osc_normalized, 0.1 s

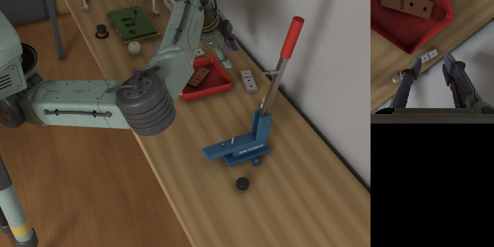R 787 -115 99, 49 -7 -87, 72 60 35, 45. Base. Camera -2 -875 927, 45 54 -71, 78 -63 1

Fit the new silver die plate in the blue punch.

[0.041, -0.043, 0.005, 0.111, 0.038, -0.227, 0.26, 0.000, 0.000, 0.000]
